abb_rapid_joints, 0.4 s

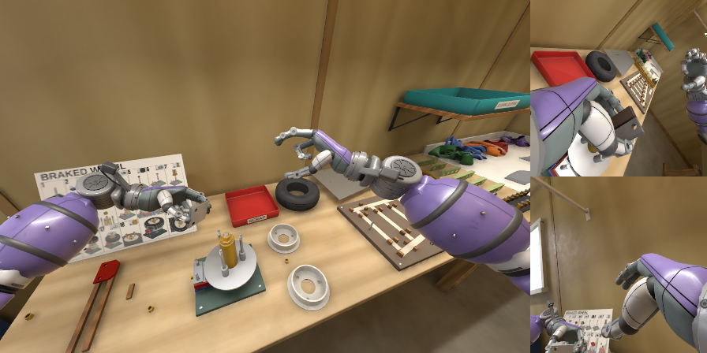R joints 74 50 -49 105 142 -22 -26, 525 -37 1189, 0 94 -34, 71 24 66, 71, tips 15 4 124, 24 90 126, 6 89 125, -10 40 66. L joints 57 51 -26 86 122 -76 23, 475 176 1061, -49 -84 -24, -86 43 26, 47, tips 15 -15 124, 24 -77 126, 7 -77 125, -10 -42 56. Torso joints 464. Base. Head 1 33. Camera 160 2 1372, 84 2 -54, 2 -100 0
T_ROB_R: MoveAbsJ [74.2,50.5,-48.9,104.6,141.9,-22.3,-26.1], vmax, fine, tool0;
T_ROB_R: g_MoveTo 70.7;
T_ROB_R: Set_thumb [14.6,4.0,124.3];
T_ROB_R: Set_index [23.6,89.9,125.5];
T_ROB_R: Set_middle [6.3,89.4,125.5];
T_ROB_R: Set_ring [-9.9,40.3,65.7];
T_ROB_L: MoveAbsJ [57.5,50.9,-25.6,85.6,122.0,-75.8,22.6], vmax, fine, tool0;
T_ROB_L: g_MoveTo 46.9;
T_ROB_L: Set_thumb [14.8,-14.8,124.3];
T_ROB_L: Set_index [23.8,-76.5,125.5];
T_ROB_L: Set_middle [6.6,-76.7,125.3];
T_ROB_L: Set_ring [-9.9,-42.2,55.7];
Set_torso [463.6];
Set_base [0.0,0.0,0.0];
Set_head [1.1,32.8];

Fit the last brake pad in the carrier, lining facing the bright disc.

T_ROB_R: MoveAbsJ [74.0,50.4,-48.8,104.5,141.9,-22.4,-26.3], vmax, fine, tool0;
T_ROB_R: g_MoveTo 70.3;
T_ROB_R: Set_thumb [14.7,4.1,124.3];
T_ROB_R: Set_index [23.6,90.1,125.5];
T_ROB_R: Set_middle [6.3,89.6,125.5];
T_ROB_R: Set_ring [-9.9,40.6,65.2];
T_ROB_L: MoveAbsJ [57.6,49.1,-28.8,93.1,122.4,-61.9,44.2], vmax, fine, tool0;
T_ROB_L: g_MoveTo 32.0;
T_ROB_L: Set_thumb [17.8,-32.7,121.3];
T_ROB_L: Set_index [22.8,-67.0,124.3];
T_ROB_L: Set_middle [6.3,-67.0,123.1];
T_ROB_L: Set_ring [-9.9,-42.7,55.7];
Set_head [1.3,32.7];
